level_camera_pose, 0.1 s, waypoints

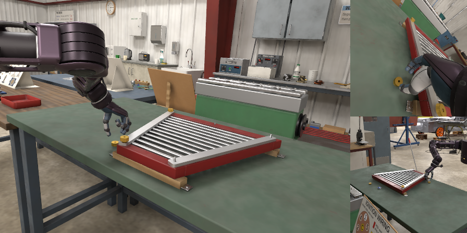R -182 284 778, 1 100 -1, 79 0 62, 37, tips 12 14 104, 20 64 105, 5 65 105, -8 34 55, -18 33 50. Base. Camera 335, 2 27 96, 100 -7 0
R455571445501600499579500562037t500500500i500500500m500500500r500500500l500500500 B500500500

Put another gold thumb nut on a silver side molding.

R454572445501600500579500562038i500500499m499500500
